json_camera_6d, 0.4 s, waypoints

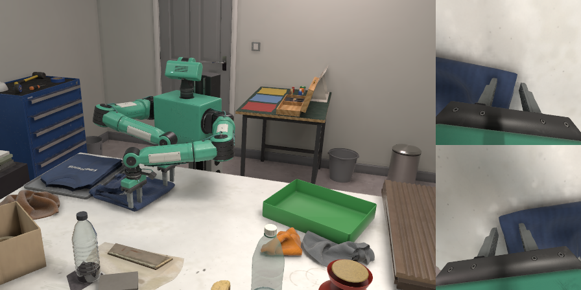R -235 173 1942, -3 93 37, -49 31 -81, 42. L -354 246 1738, -2 94 35, -49 30 -82, 45. Base. Camera 1687, 2 -94 -35
{"right": {"position": [-0.235, 0.173, 1.942], "rotation": [0.870, 0.203, -0.450, -0.493, 0.310, -0.813], "gripper": 0.042}, "left": {"position": [-0.354, 0.246, 1.738], "rotation": [0.872, 0.185, -0.453, -0.489, 0.299, -0.820], "gripper": 0.045}, "base": [0.000, 0.000, 0.000]}

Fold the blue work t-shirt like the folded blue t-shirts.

{"right": {"position": [-0.235, 0.185, 1.946], "rotation": [0.869, 0.198, -0.453, -0.493, 0.306, -0.814], "gripper": 0.042}, "left": {"position": [-0.354, 0.257, 1.742], "rotation": [0.873, 0.186, -0.452, -0.488, 0.298, -0.820], "gripper": 0.045}, "base": [0.000, 0.000, 0.000]}
